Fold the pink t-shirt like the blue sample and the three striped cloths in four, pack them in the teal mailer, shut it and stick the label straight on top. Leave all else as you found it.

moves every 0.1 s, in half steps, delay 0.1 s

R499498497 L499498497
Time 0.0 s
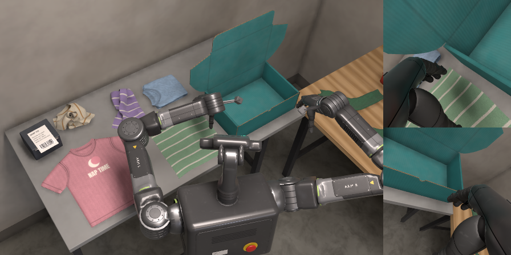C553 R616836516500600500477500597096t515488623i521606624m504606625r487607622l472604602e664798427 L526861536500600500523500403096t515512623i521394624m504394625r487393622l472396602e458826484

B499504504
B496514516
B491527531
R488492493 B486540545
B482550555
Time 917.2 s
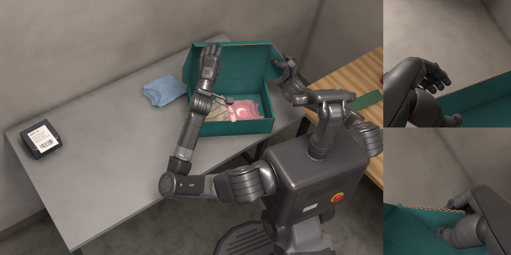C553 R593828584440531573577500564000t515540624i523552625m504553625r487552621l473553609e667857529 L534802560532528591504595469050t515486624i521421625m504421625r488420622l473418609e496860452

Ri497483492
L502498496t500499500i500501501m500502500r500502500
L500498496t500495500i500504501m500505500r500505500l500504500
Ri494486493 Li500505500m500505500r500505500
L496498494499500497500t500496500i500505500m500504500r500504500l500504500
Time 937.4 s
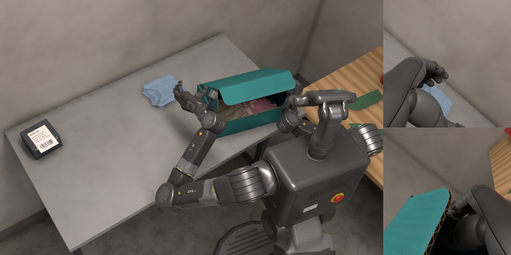C553 R605847576456501590590497544000t514540624i521552625m504553625r487552621l472550610e674874506 L510828547519533593598504479083t515502624i521404625m504404626r487404621l472403606e491858444

L512470529478524506500
L514470529478524506500
L518474529477524508500e478448543
L521476528477524510500
L522480524478524511500
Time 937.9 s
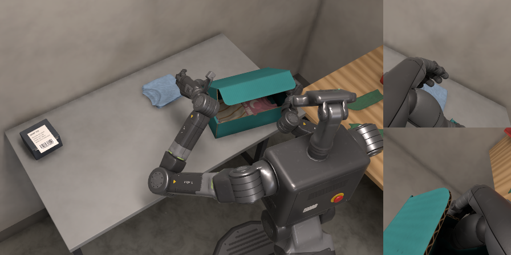C553 R605847576456501590590497544000t514540624i521552625m504553625r487552621l472550610e674874506 L514822554535552578590504457083t515502624i521404625m504404626r487404621l472403606e486846454

L528482522478524511500
L531486519478524511500
L537486520480524511500
L543486517480524511500
L545486516478524512500
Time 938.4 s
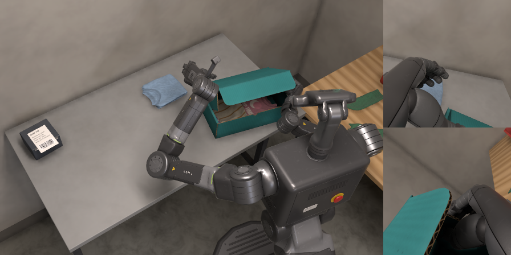C553 R605847576456501590590497544000t514540624i521552625m504553625r487552621l472550610e674874506 L523819558543568559579503439083t515502624i521404625m504404626r487404621l472403606e486837464

L550488514478524512500
L553488513478524512500e512448546
L556490512479522515500e514448545
L558490511479522515500e523448550
L563494510479522515500
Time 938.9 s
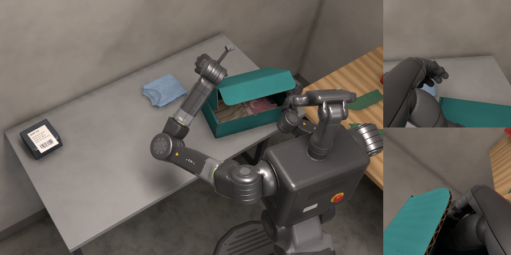C553 R605847576456501590590497544000t514540624i521552625m504553625r487552621l472550610e674874506 L536817560544582536566498425083t515502624i521404625m504404626r487404621l472403606e490826476

L563492510479522515500
L565494511478520517500
L569496511478520517500
L576502509477520519500
L582508510476522521500e559444552
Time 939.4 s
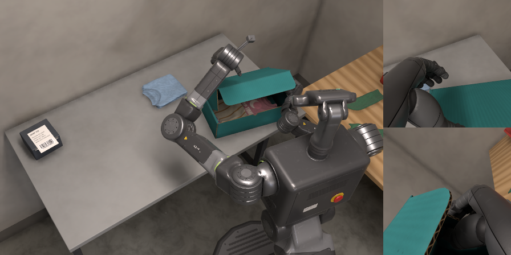C553 R605847576456501590590497544000t514539624i521552625m504553625r487552621l472550609e674874506 L552817562536593512552491415083t515502624i521404625m504404626r487404621l472403606e502816489

L591516509473522524500e555426544
L596522509473522524500e562410543
L591526505474520522500e565416535
L584526502477518519500e568430530
L569526496482514517500e562448523
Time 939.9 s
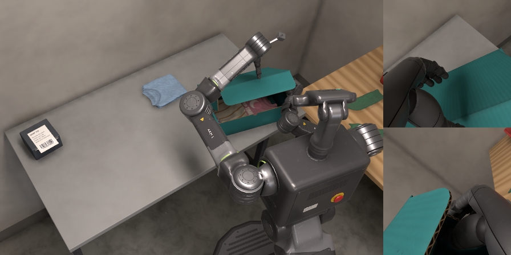C553 R606847576456501590590497544000t514539624i521551625m504553625r487552621l472550609e674874506 L571823563519598488540482410083t515502624i521404625m504404626r487404621l472403606e517798499

R500502500 L553524491487510512500e551472519
L536520491493508508500e534484512
L525518491494506504500e521492506
L516512492e510490502
L510510491497502501500e504490500
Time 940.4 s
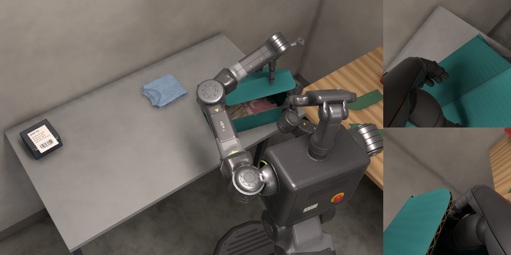C553 R606847576456501590590497544000t515539624i521551625m504553625r487552621l472550609e674874506 L582828561509597478535476409083t515502624i521404625m504404626r487404621l472403606e525793501

L505506493e501488498
L502502496e499490497
L499502497e497490497
L499500497e500496500
hold
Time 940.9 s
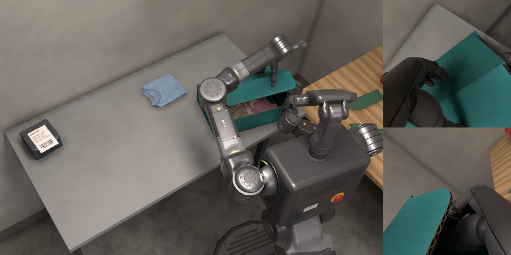C553 R606847576456501590590497544000t514539624i521551625m504553625r487552621l472550609e674874506 L583830560509597477534476409083t515502624i521404625m504404626r487404621l472403606e525790501

hold
hold
Ri499484492m500497498r500499500l501499499
hold
L499498497
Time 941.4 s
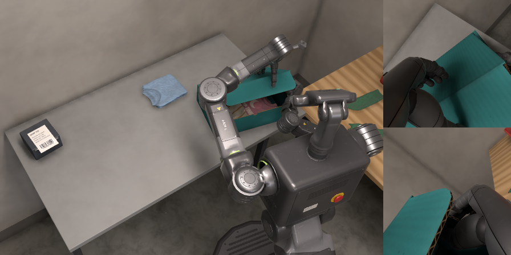C553 R606847576456501590590497544000t514539624i517551625m504553625r487552621l472550609e674875506 L583830560509597477534476409083t515502624i521404625m504404626r487404621l472403606e525791501

Ri502482491r501498499l500499500
hold
L497498497
Ri500484492
hold
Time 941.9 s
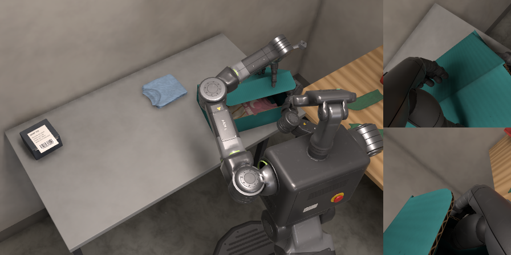C553 R606848576456501590590497544000t514539624i520551625m504553625r488552621l472550609e674875506 L583830560509597477534476409083t515502624i521404625m504404626r487404621l472403606e525791501

Rt500513496i500492497m500499500r500499500
Rt500499500i501500500m500499500r500499500l500499500
Ri501501500m500501500r500501500l500501500
Rt500499500i500501500m500502500r500502500l499502500
Rt500499500i500502500m500503500r500503500l499502500
Rt500498500i500503500m500503500r500504500l500504500
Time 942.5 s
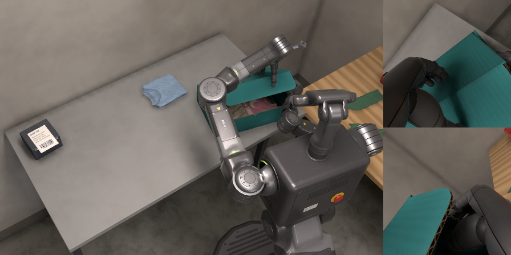C553 R606848576456502590590497544003t515536625i520554625m504555625r488554621l472552609e674875506 L583830560509597477534476409083t515502624i521404625m504404625r487404621l472403606e525791501

Rt500492499i500509500m500509500r500510500l500512500
Rt500488499i500515500m500514500r500510500l500516500
Rt500487499i501515500m500515500r500513500l500517500
Rt500491500r500511500l500511500
Rl501507500
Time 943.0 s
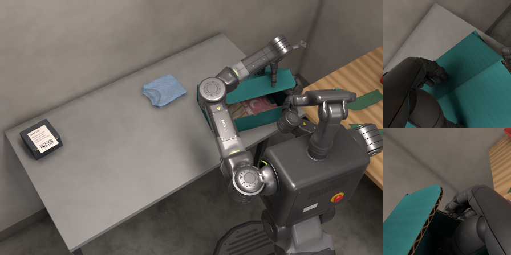C553 R606848576456502590590497544034t515522624i521571625m504572625r488570621l472572609e674875506 L583830560509597477534476409083t515502624i521404625m504404625r487404621l472403606e525791501

Ri500502500
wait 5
R497498497
hold
hold
Lm500500499
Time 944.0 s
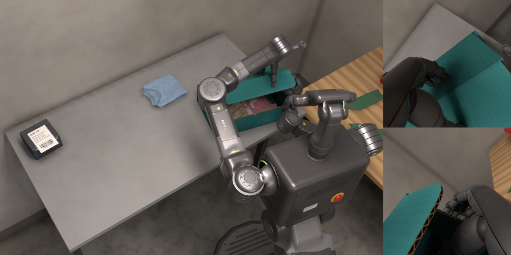C553 R605848576456502590590497544037t515521624i521572625m504573625r488573621l473575609e674875506 L583830560509597477534476409083t515502624i521404625m504404625r487404621l472403606e525791501

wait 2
R500496494t500494500i500506500m500506500r500506500l500507500
R503496488t500489500i500512500m500512500r500512500l500511500 Lm500500501
R506496479499500502500t500484500i500516500m501516500r500516500l500513499e511496494
R512496470t501483500i500517500m501517500r500517500l500513498e513498488
R518494460t501482500i500517500m500517500r500516500l500513496e517508470
R529494451t500483499i500513500m500517500r500514500l499513495e519518454
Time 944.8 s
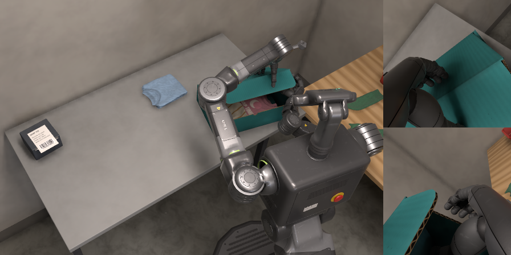C553 R608848571456502590590498544082t515498625i521596625m504596625r487596622l473595607e676875503 L583830560509597477534476409083t515502624i521404625m504404625r487404621l472403606e525791501

R541490448501504498500m500511500l499510495e528512453
R551490449500506496500i500505499r500506500e534508449
R554490473498506495500e536502454
R555490503r500502500 L499498497
R561488529496500498500
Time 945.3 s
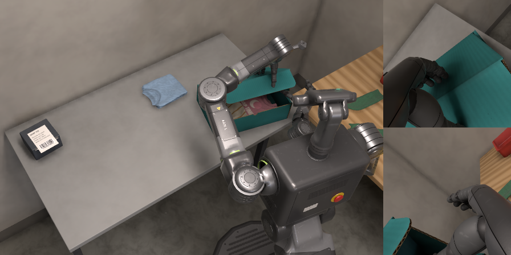C553 R620846563459504591591496541096t515488623i521606624m504606625r487607622l472603603e685876492 L583830559509597477534476409084t515502624i521404625m504403625r487404621l472403606e525791501

R562488543494496498500
R552486547493492495500 Lm500501500
R535486547491488494500e563448526 L500500496502500501500
R519484555488480493500
R507484563486472492500 L499502493502500501500m500502499
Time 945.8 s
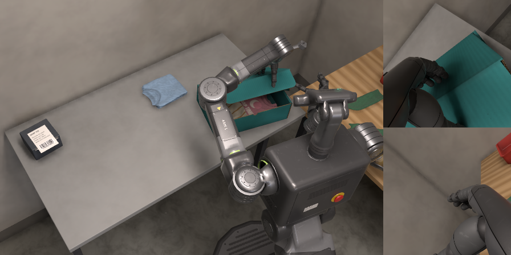C553 R631844573453510588588496548096t515488623i521606624m504606625r487607621l472603603e701865497 L583830560508597478534477409084t515502624i521404625m504403625r487404621l472403606e525790501

R496486568487466490500 L500504494502500501500
R490486567487464488500e555418540 L501504492504500502500m500502500
R486488561487462488500 L500504494
R483490552487464488500 L500504494502500501500
R482492540488466487500 L500504494502500501500i501501500
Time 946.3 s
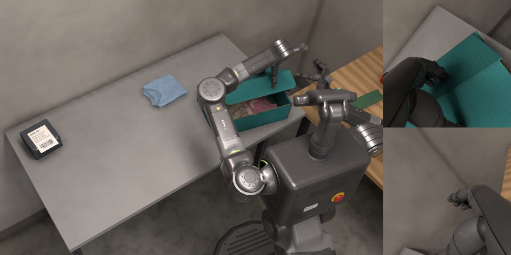C553 R628842589431524569570496571096t515488623i521606624m504606625r487607621l472603603e712847505 L584831559507598480535479409083t515502624i521404625m504404625r487404621l472403606e524791500

R482494534489468485500 L499504493
R482496527490470483500 L499502493503500499500
R482496527492472484500 L500502494503500499500
R481496525492472484500 L501502492502500501500
R483496526492470484500 L501504492502500501500
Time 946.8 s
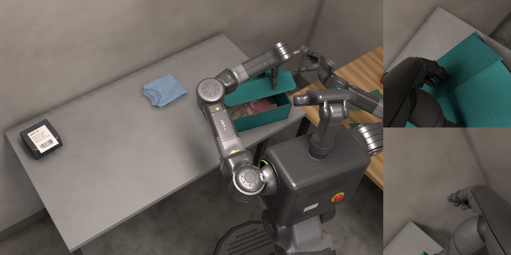C553 R624842597420538547549496587096t515488623i521606624m504606625r487607621l472603603e715835512 L584832558507598483535481408083t515502624i521404625m504404625r487404621l472403606e523791500

R484494524494470483500 L501504492502500501500i500500501m500502501
R485494522494472483500 L500504494502500501500
R485496522495472481500 L500504494502500501500
R485496522497472481500 L500504494502500501500i499500500
R485496522499470482500 L500504494502500501500
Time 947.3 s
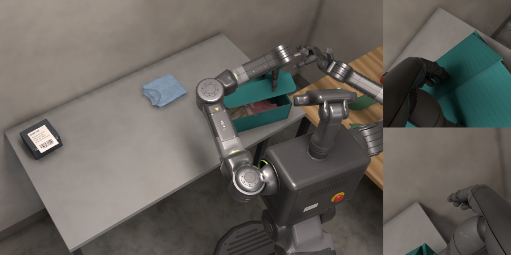C553 R620842602418553524526496597096t515488623i521606624m504606625r487607621l472603603e713827518 L584833557506599485535484408083t515502624i521404626m504405626r487404621l472403606e522792500

R485496520499470482500 L500502494502500501500m500501500
R486494518499472482500 L500502494
R484496517501472481500 L500502494503500499500
R482496517501472481500
R485496515503470482500 L500502496502500501500m501501500
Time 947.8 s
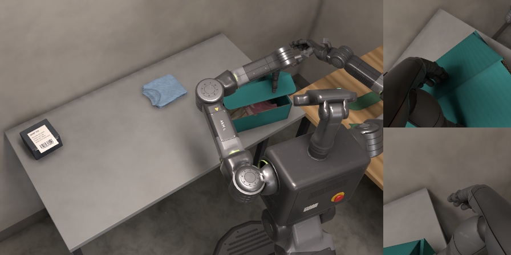C553 R617842607424565504501495600096t515488623i521606624m504606625r487607621l472603603e707825526 L584834557505599487535486407083t515502624i521404626m504404625r487404621l472403606e522792500

R485496515503470482500 L500502496
R483498515505470483500 L500502494502500501500
R481498514505470483500 L500502494
R479500513507470483500
R478500511507472483500 L500502496500500500500i501501499m500501500
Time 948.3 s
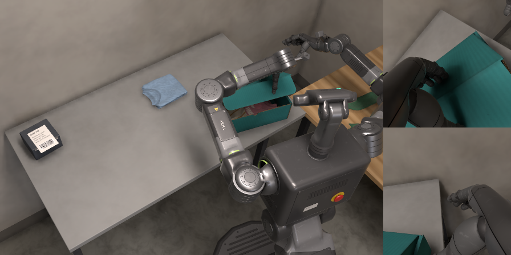C553 R613842611436576486472494596096t515488623i521606624m504606625r487607621l472603603e697825533 L585835556504599488535487407083t515502624i521404626m504404625r487404621l472403606e522792500

R477502510506472485500
R475502507508470486500 L500502494502500501500
R474502506510470487500
R474502506511470485500
R472504504510472487500 L500500496
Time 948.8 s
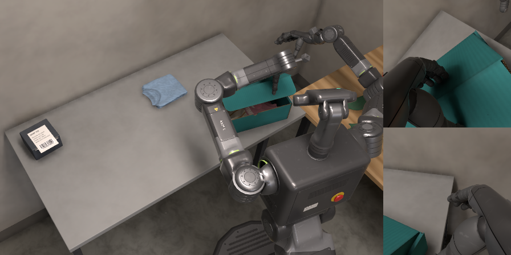C553 R608844613451584477449493586096t515488623i521606624m504606625r487607621l472603603e685825540 L585835556504599489535489407083t515502624i521404625m504404625r487404621l472403606e522792500

R473506502512472487500 L500502496
R475508498512472487500
R476508496513470488500 L500502496502500501500
R474508494513470488500
R475510492513470490500e465488512 L500502496
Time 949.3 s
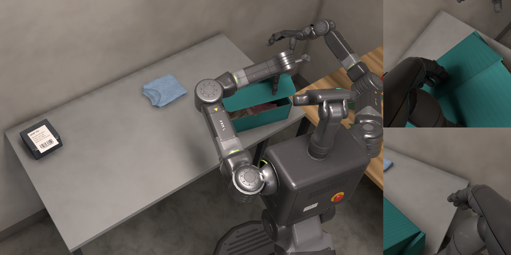C553 R603847614464590475430492571096t515488623i521606624m504606625r487607621l472603603e675823545 L585836556503599490536490407083t515502624i521404625m504404625r487404621l472403606e522792500

R476510490515472491500 L500500496501500498500
R479514489515472491500 L500502496m499500501
R478516485515472491500 L500502496502500501500
R477526482516472493500 L500502494
R474532479516472493500 L500502494
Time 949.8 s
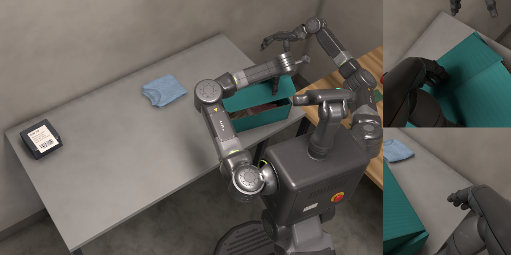C553 R598851612478595479414491551096t515488623i521606624m504606625r487607621l472603603e668822546 L585836555503600491536491407083t515502624i522404625m504403626r487404621l472403606e521793500

R475538477515474495500 Lm500502500
R473536476513476495500 L500502496503500499500
R478532480512480496500
R483524484510484497500
R491514490 Lm501502500
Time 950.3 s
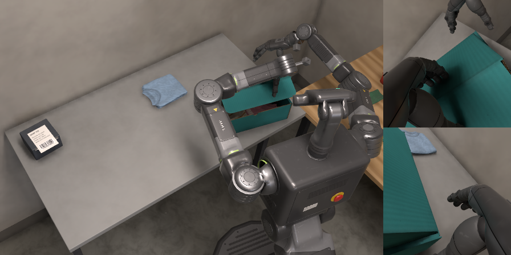C553 R592860608485598486406490532096t515488623i521606624m504606625r487607621l472603603e665826546 L585837555503600493536492407084t515502624i522404625m503403626r487404621l472403606e521793500

R496504494
Lm501503500
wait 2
R497500497502498501500 L500500496
R496502494502496501500
R496502494
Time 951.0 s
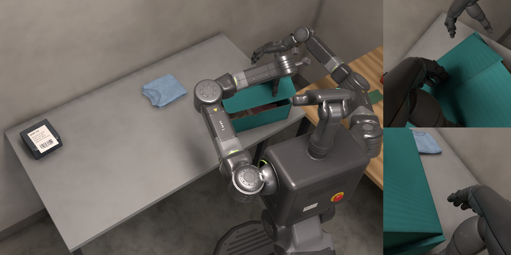C553 R591862607485598488405489528096t515488623i521606624m504606625r487607621l472603603e665827546 L585837555503600493536492407083t515502624i522404625m504404625r487404621l472403606e521793500

Lm500503500
R499498497
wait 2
R500500496
R498504495503500499500
R497512492503498499500
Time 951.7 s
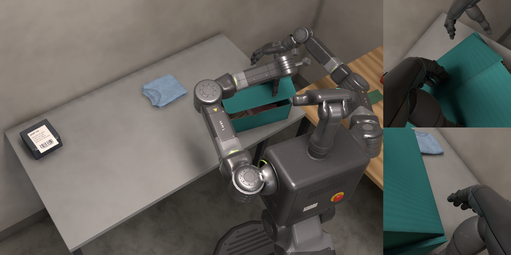C553 R591863607486598488404489527096t515488623i521606624m504606625r487607621l472603603e665828546 L585837555503600493535492407083t515502624i522404625m504404625r487404621l472403606e521793500

R496518488503498499500
R495524485503496499500
R494526483
R494524483
R494518483500498500500
